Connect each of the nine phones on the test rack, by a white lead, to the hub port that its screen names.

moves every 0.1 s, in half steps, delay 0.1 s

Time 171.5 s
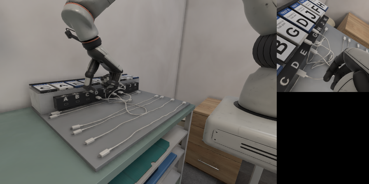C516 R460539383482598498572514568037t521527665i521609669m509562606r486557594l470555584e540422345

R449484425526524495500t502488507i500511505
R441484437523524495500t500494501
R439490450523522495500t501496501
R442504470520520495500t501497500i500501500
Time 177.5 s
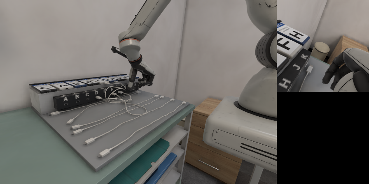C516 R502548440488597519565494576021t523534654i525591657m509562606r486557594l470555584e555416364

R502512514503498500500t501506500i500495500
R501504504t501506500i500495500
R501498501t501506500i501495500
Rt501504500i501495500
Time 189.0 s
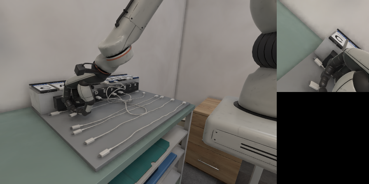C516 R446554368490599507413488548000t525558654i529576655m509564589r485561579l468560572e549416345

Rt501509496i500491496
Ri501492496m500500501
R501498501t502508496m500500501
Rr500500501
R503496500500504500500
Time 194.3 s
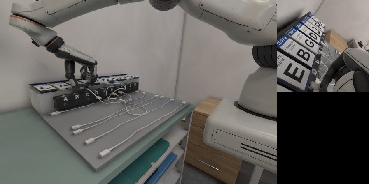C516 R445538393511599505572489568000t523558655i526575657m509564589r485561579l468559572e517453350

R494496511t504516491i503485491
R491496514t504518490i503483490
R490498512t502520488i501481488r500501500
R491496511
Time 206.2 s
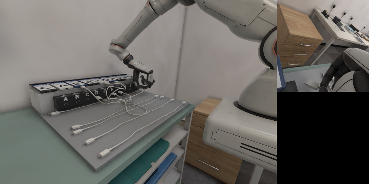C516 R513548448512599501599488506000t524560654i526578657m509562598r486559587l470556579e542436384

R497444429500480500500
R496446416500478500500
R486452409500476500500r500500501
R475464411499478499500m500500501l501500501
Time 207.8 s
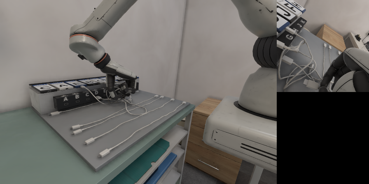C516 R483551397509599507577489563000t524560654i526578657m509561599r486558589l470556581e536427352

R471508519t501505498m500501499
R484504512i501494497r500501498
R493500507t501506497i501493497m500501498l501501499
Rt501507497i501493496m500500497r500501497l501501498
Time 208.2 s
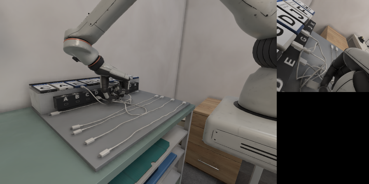C516 R476553401509599507576489564000t524560654i526578657m509562599r486558588l469556580e531432354

R503498500i501492496m500500496r500501496l501501497
Rt501508496i501492495m500500496l500501497
Rm500500496r500501496l500501497
Rm500500496r499501496l500501497
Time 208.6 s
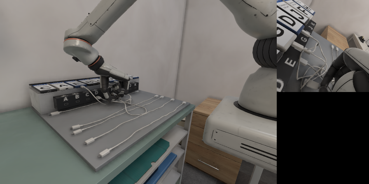C516 R476553401508599507576489564000t524560654i526578657m509562593r486559583l469558576e532432354

Rm500501496l500501497
R503498500500500503500r499502498
R499498499497498511500r500502498
R499498499492496518500m500501499
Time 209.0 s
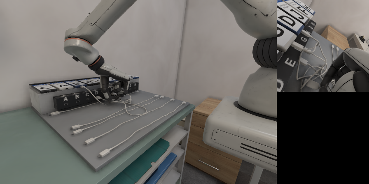C516 R476553401505600506576492565000t524560654i526578657m509563590r485561580l469559573e533430354

R497496497489496527500t502509495i502490495
R496496496488496531500t502511494i502488494
R496496496486494532500t503513493i503487492
R496498498488494528500t502513493m500500501
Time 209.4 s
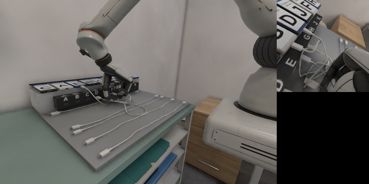C516 R473553399484599497572514568000t524560654i526577657m509564589r486561579l469559573e542422354

R490496504491496520500i503487492r500500501
R485496511494498511500t502514492i502486492m500499502r500499501l501500501
R482496516
R485498516t501512493i501488493m500499500r499500500l501500500
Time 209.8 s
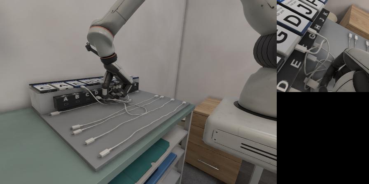C516 R469553401474596493569524568000t525560654i527578657m509563591r486560581l469559573e545420356

R491498517t501508496i501492496m500501498r499501499l500500499
R498498516501500501500i502491495
R505498514i502492495r500501499
R511498512t501506497i501494497m500500501
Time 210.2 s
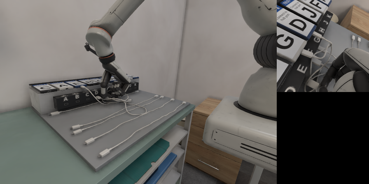C516 R468552404474596493569524568000t524560654i526578657m509564589r485561580l468559573e544421357

R512498510m500499502r500500501l501500501
R508498509t501507497i501493496
Rt501507496
Rt502508496i502492496
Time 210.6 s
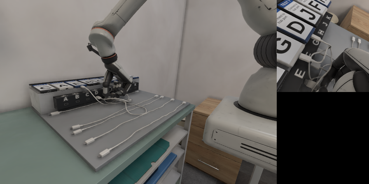C516 R469553406474596493569524568000t524560655i526578657m509563590r486561581l469559573e545421358

Ri502491495r500500499
Rm500501499l500500499
hold
R503498500499500501500
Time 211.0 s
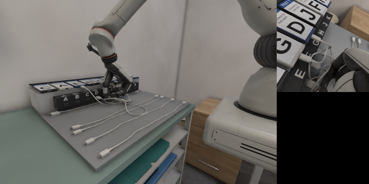C516 R469553406474596493569524568000t525560655i527578657m509564590r486561580l468559573e545421358

R504498499497500506500
R506498500495500513500r500501499
R507498502492498521500
R507496502491498522500t502511494i502490494
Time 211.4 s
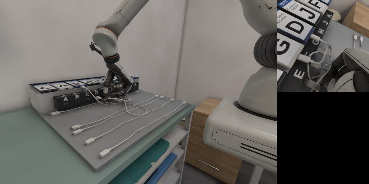C516 R469553406466593489566532568000t525560655i527578657m509564590r486561579l468559572e548418358

R507496502491498517500t502512493i502488493
R506498500495500510500t502514492i502487492l501500500
R503498500498500504500t502513493
Rt502509495i502491495m500500499
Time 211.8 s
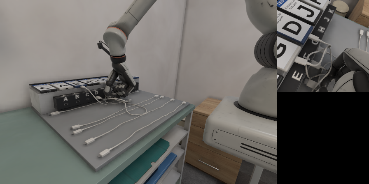C516 R469552406458590486563540567000t524560654i526578657m509564589r486561579l469559572e552416359

R503498500
hold
hold
R501498501
hold
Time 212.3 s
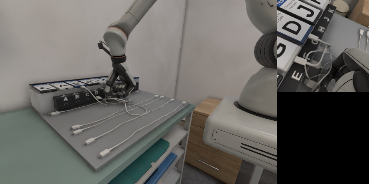C516 R470552406458590486563540567000t524560654i526578657m509564589r486561579l469559572e552416359

R498498504
R497498506
R497500506499498501500
R498498507497498503500t502510494i502490494
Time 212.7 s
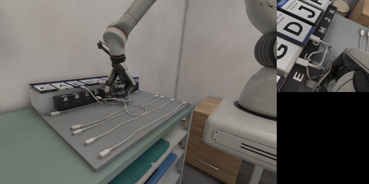C516 R469552407458589485562541567000t524560654i526578657m509564589r486561579l469559572e551416360

R497498508497498503500t502512493i502488493
R493496510497496503500t502514492i502486492
R488498511t503516491i503484491
R487496512t503518490i504483490
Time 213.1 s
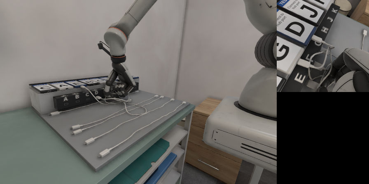C516 R468553408457589482561543567000t524560654i526578657m509564589r486561579l469559572e551417361

R485496514t504519489i504482489
R484494515t503519489
R485494514i504481489
hold
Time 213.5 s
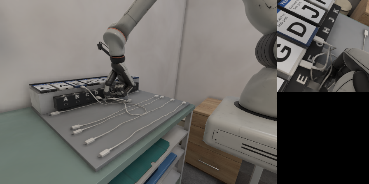C516 R467553408457589483562543566000t523560655i526578657m509564589r486561579l469559572e550417361

hold
R484494512
hold
R483492514
hold
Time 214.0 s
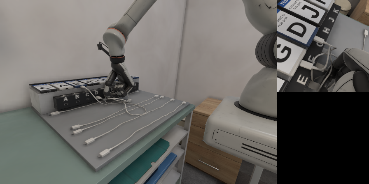C516 R467553409457589483562542566000t523561655i526577657m509564589r486561579l469559572e550418361

R483492514
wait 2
R481492515
R480492516
R478492518
hold
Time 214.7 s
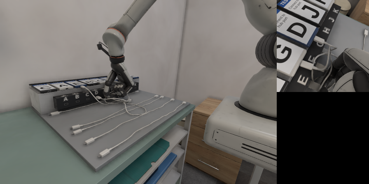C516 R467553409457589483563542565000t522561655i526578657m509564589r486561579l469559572e550418362

hold
R477492519
hold
R475490520
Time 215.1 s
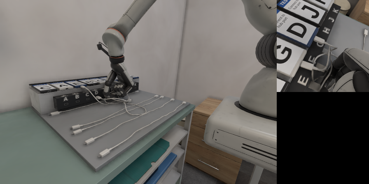C516 R467553409457589483563542565000t522561655i526578657m509564589r486561579l469559572e549418362

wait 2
R478490518
R481490515
Rt505512492i503487492m500500503r500499502l501499502
R481492515t504499498i501498497m500498510r500498505l501498505
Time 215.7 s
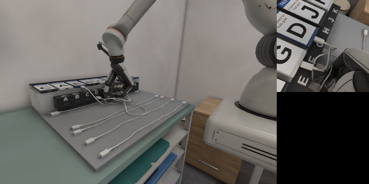C516 R467553409457589484563542565000t522561655i526578657m509564589r486561579l469559572e550418361

Rt503489499i500506499m500499510r500495510l502496509
Rt503488500i499508500m500499512r500497511l501497509
Rt502487501i499508501
Rt503491501i499506501m500499505r500501504
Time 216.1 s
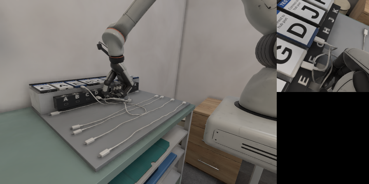C516 R466553409457589484563542565000t523551654i526583656m509562601r486557591l470555582e549418361

Rt503494501i499504501m499500503r500500502l500500502
R487494515500490503500t501500501
Rt499504500
Rt499507499i500497499m500500499r500500499l501501499
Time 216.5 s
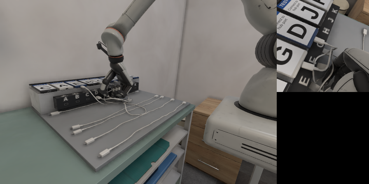C516 R466553409456589485564543564008t525545655i525587657m509562605r486557593l469555585e550418361

R488492514t500508497i501494497m500499495r500500496l501501496
R490490512t501509496i502491496
R497484511t501507497m500500495r500500496l501501496
R510480507t500503499i500498500m500500495r500500496l501501496
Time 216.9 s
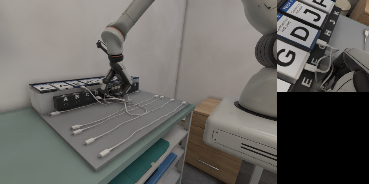C516 R465552410456589484563543565000t525551654i526583655m509561601r486557590l470556581e550418362

R520470506t500503499r500500496
R528464501m500500496r500501496l500501497
R529476490502496496500t499495501i499503501m500500504r500500503l500499503
R523488478505498490500
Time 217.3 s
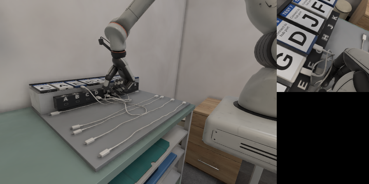C516 R469546410457588483561543567000t525554653i526581655m509562596r486558585l470557577e556414360

R529492464508496482500l500499503
R538490453511496476500m500500503r500500503l500500502
R537490452514496474500m500500503r500500503l500500503
R527488464514494471500m500500503
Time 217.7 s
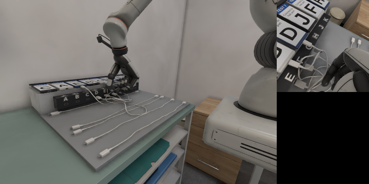C516 R477544402470595488564529571003t524549654i525585656m509561601r486557591l470556581e556413354

R502486493514494471500m500501503r499500503l500500502
R478488518514494471500l500500502
R464500526514496474500m500501502
R461512523514496476500
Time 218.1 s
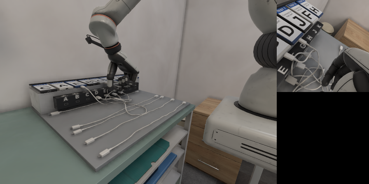C516 R477542403491600497565508576004t524548654i525585656m509562604r486557594l469556584e546419354

R470520515512496481500
R483518505507496488500
R493510501504498496500
hold
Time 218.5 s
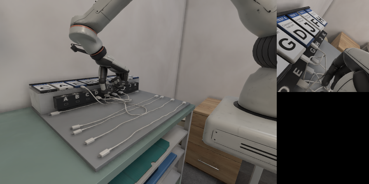C516 R472546405504600504563495577004t524548654i525585656m509562605r486557594l469556585e536427354

R503500500
R503500500500500500500
hold
hold
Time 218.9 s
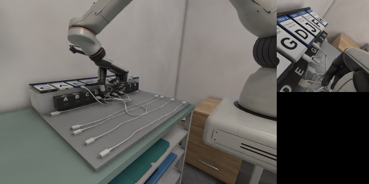C516 R471546406504600504563494577004t524548654i525585656m509562605r486557594l469556585e536427354

hold
hold
R503496500
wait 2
R503498503
hold
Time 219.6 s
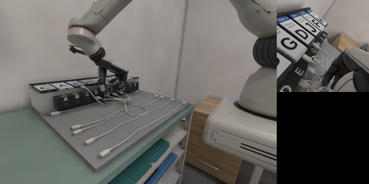C516 R471546406504600504563494577004t524548654i525585656m509562605r486557594l469556585e536427354

R503498500
hold
R500502503
R494506508
R490512512
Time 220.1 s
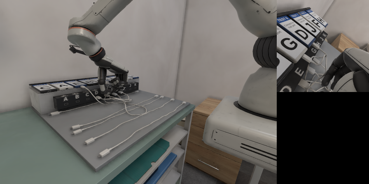C516 R471546406504600504563494577004t524548654i525585656m509562605r486557594l469556585e535428355

R487514515
R490518512
R494516505
R500514500
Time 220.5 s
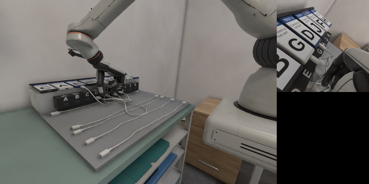C516 R468550409504600504563494577004t524548654i525585656m509562605r486557594l469556585e532432356

R503508500
R503504500
hold
hold
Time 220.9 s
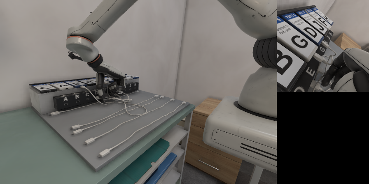C516 R468552409504600504563494577004t524548654i525585656m509562605r486557594l469556585e532432356

Rt500503500i500497500
Rt501505500i501496500
Ri500495500
Rt500503500i500495500
Rt500503500i500495500
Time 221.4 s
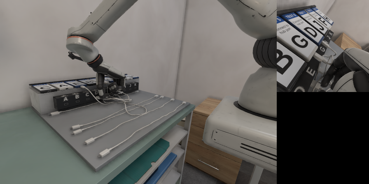C516 R468552409504600504563494577000t525552654i526581656m509562605r486557594l469556585e532432356

Ri501495500
Rt500503500i501495500
Rt500503500i501495499
Rt500499500i501494499
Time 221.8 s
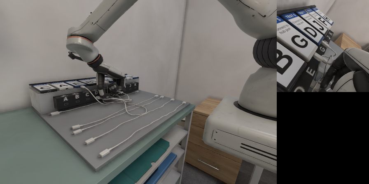C516 R468552409504600504563494577000t525555655i526577658m509562605r486557594l469556585e532432356

Ri501494498
Ri501494498
Rt500506498i500496497m500500499r500500498l501500498
Rm500500497r500501497l501500497
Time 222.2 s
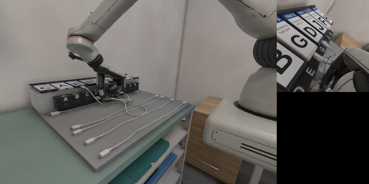C516 R468552409504600504563494577000t525553655i527574657m509562605r486557594l469556585e532432356

Rm500500496r500501496
Rl500500498
Ri501496498r500500498
hold
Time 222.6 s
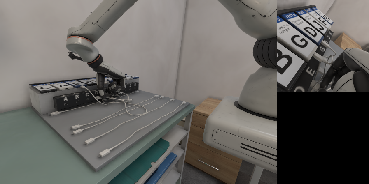C516 R468552409504600504563494577000t525556655i527575657m509562601r486557590l470556581e532432356

Rm500500499l501500499
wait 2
R498498504
R496500504
R493500507
R490500507
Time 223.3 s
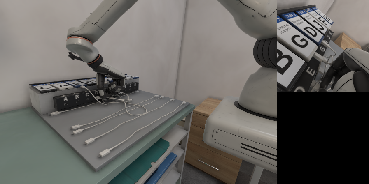C516 R468552409504600504564494577000t524556655i527575657m509562601r486557590l470556581e531433357

R490498510
R490498510
R488498508
R487498509
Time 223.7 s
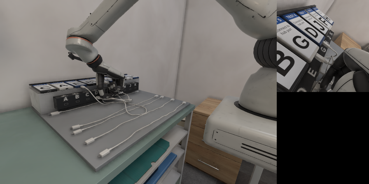C516 R468553410504600504564494577000t524557655i526575657m509562601r486557589l470556581e531434357

hold
hold
R491498505
R497498503
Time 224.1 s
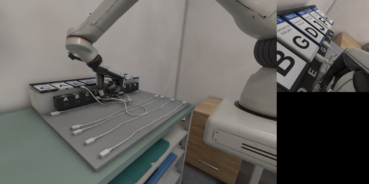C516 R467553410504600505564494577000t524557654i526576657m509562601r486557589l470556581e531433357

R497498503t501500499i500498498m499500501r500500501l500500501
Rt501496500i500504499m499500503r500500503l500500503
Rt501492500i499509499
Ri499509500m500500503r500500503
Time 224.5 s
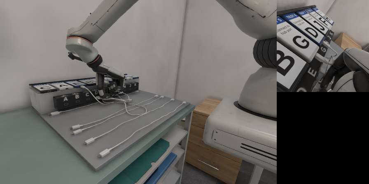C516 R467553409504600504564494577000t524554654i526579656m509562603r486557592l470556583e531433357

Rt500493500i499508500m500500502l501500502
Rt500497500m500500502
Rt500499500
Rt500500501
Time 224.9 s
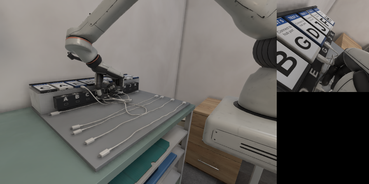C516 R467552410504600504563494577005t524548655i525587656m509562606r486557594l470556585e531433357

hold
Rt500501501i499500501
R504496499i499499501
R504492499
R506484497i500498500
R509476495t500500499
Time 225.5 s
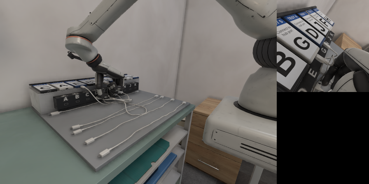C516 R467551410504600504563494577004t524549655i525586657m509562605r486557594l470556585e532432357

R515470489
R520468487t500497499i500502499
R527474483500498500500t500491500i499508499
R535482481500496503500t499486501i498513499
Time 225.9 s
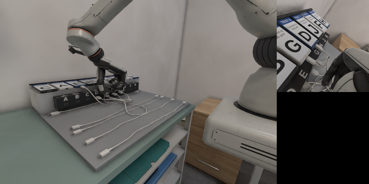C516 R471545407503600504563494578008t524546654i525588656m509562606r486557594l470556585e537427354

R553480475501492507500t498483505i497516505
R572472471503490509500t495484513i497517515
R584470487501488510500t498485519i498515520
R586476510501488510500t501485516i500511514
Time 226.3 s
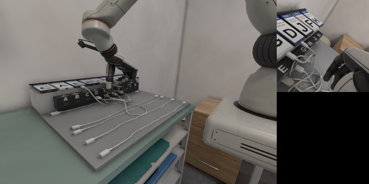C516 R484540402496600506557497582040t520525667i521610671m509562606r486557594l470556585e552414350

R587482537501488510500t503488509i500512507
R586484554501488510500t500493503
R581484564501488510500t502496501
R571484570503488509500t501497500
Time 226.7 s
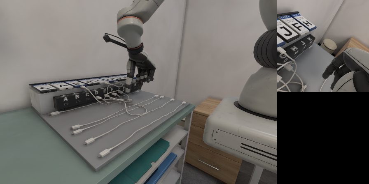C516 R502537412487599505548502588057t522513677i521622678m509562606r486557594l470556585e571405350

R547486579503488509500t499497500
R525486591504488510500
R511486599502488511500
R502486605502488511500t499500500
